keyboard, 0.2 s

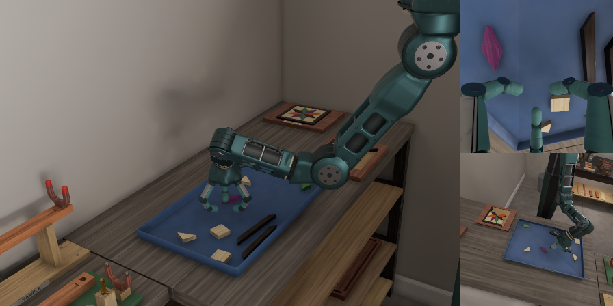R -50 749 1208, -4 100 0, 1 0 -100, 47, tips 0 -32 136, 28 16 137, -28 16 136. Base. Camera 791, -2 43 90, 100 5 0

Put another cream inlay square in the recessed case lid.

> a6 f4 s36 q3 l1
